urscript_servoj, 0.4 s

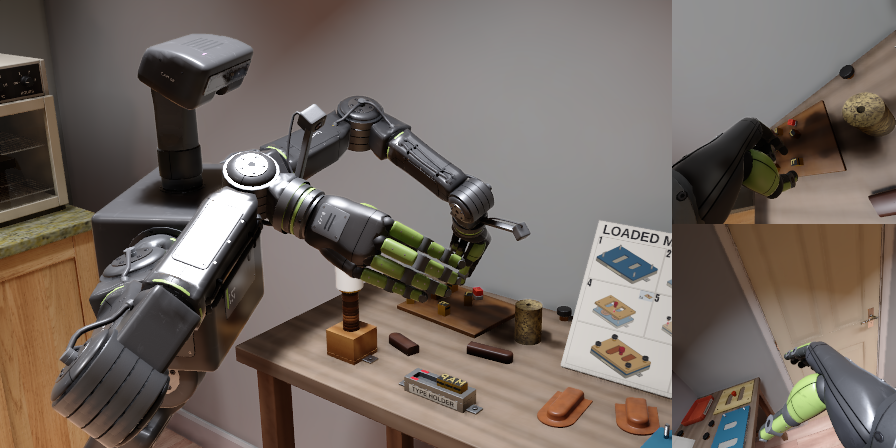R joints 106 76 -59 142 -121 98 -49, 417 -285 442, 77 35 -53, 49 -86 15, 96, tips 15 -12 123, 21 106 124, 4 106 125, -13 107 122, -28 104 102. L joints 114 57 -131 102 72 -97 110, 430 432 122, -29 7 -96, -28 -96 1, 15, tips 15 -26 124, 15 -68 126, 6 -44 74, -10 -40 66, -22 -39 60. Torso joints 448. Base. Camera 493 -1221 810, -18 93 -33, 98 18 -4
servoj([1.8454, 1.3204, -1.0361, 2.4775, -2.1165, 1.7102, -0.8537]) # right
rq_move(0) # right
set_thumb([0.015, -0.012, 0.123]) # right
set_index([0.021, 0.106, 0.124]) # right
set_middle([0.004, 0.106, 0.125]) # right
set_ring([-0.013, 0.107, 0.122]) # right
set_little([-0.028, 0.104, 0.102]) # right
servoj([1.9925, 0.9889, -2.2778, 1.7764, 1.2526, -1.6993, 1.9279]) # left
rq_move(215) # left
set_thumb([0.015, -0.026, 0.124]) # left
set_index([0.015, -0.068, 0.126]) # left
set_middle([0.006, -0.044, 0.074]) # left
set_ring([-0.010, -0.040, 0.066]) # left
set_little([-0.022, -0.039, 0.060]) # left
set_torso([0.448])
set_base([0.000, 0.000, 0.0000])

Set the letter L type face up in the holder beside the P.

servoj([1.8427, 1.3219, -1.0378, 2.4784, -2.1193, 1.7082, -0.8526]) # right
servoj([1.8638, 1.1201, -2.1855, 1.5958, 1.1477, -1.6333, 1.8707]) # left
set_thumb([0.015, -0.025, 0.124]) # left
set_index([0.015, -0.067, 0.126]) # left
set_little([-0.021, -0.039, 0.059]) # left
